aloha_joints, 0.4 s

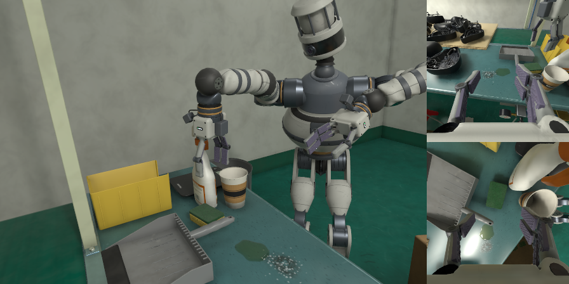R joints 129 -12 -77 37 -113 98 83, 564 -289 905, -4 -8 -100, -95 30 1, 88. L joints 145 36 59 127 24 39 100, 497 1 943, 73 -56 -39, -60 -80 1, 70. Torso joints 382. Camera 1291 -8 1230, -89 -33 -31, -32 94 -8
[2.525, 0.624, 1.022, 2.212, 0.419, 0.688, 1.744, 0.58, 2.253, -0.209, -1.338, 0.647, -1.968, 1.710, 1.440, 0.74, 0.382]

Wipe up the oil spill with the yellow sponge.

[2.554, 0.670, 1.119, 2.266, 0.451, 0.762, 1.664, 0.58, 2.360, -0.295, -1.400, 0.821, -1.931, 1.703, 1.346, 0.74, 0.337]
